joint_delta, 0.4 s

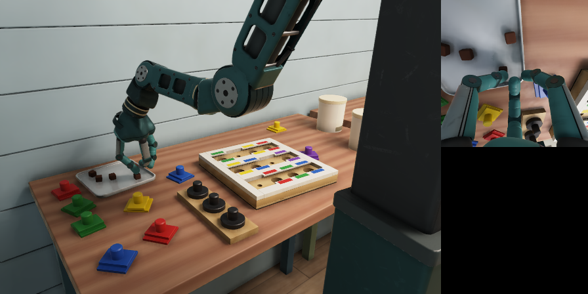R joints -20 22 74 22 -70 129, 509 178 35, 2 -14 -99, -40 -91 12, 19, tips 0 -21 152, 19 11 153, 9 -5 135. Torso joints 772. Base. Camera -286 366 411, 82 -43 -37, -46 -89 0

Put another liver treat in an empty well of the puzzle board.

R507497505540504493501t500499501i500500501m500500500 B500500500
